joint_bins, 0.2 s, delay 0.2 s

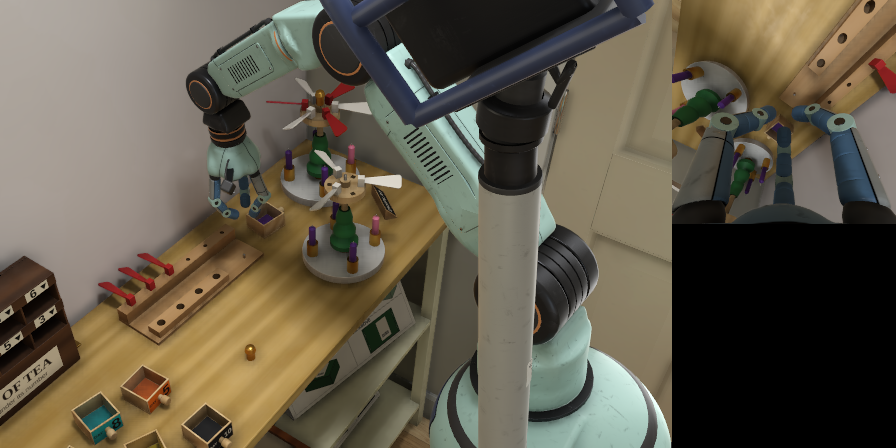R joints 7 35 86 -3 56 -10, 523 -81 926, -9 -5 -99, 99 7 -9, 22, tips 0 -19 146, 16 10 146, -16 10 147. Torso joints 271. Base. Camera -197 725 1815, 41 -63 -65, -83 -55 1

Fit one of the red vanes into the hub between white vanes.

117 145 105 129 133 127 40 128 128 128 128 128 128 128 128 128 128 128 128 128
